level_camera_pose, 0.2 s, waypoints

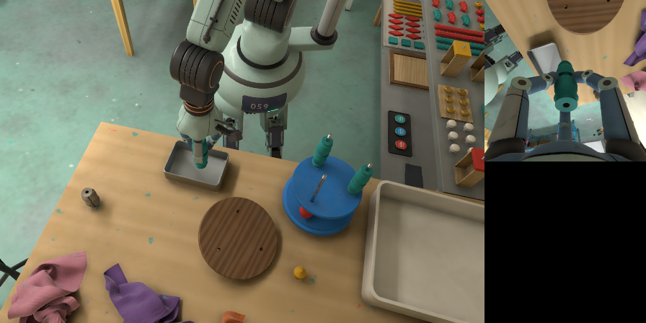R -56 704 465, -2 100 -1, -88 -2 -47, 26, tips 0 -20 146, 18 10 146, -19 11 146. Base. Camera 962, 5 85 52, 100 -6 0
R486676366498600499412498453026t500500500i500500500m500500500 B500500500

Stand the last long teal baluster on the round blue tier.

R497670363499600499418498443011t500510496i487494494m513493494
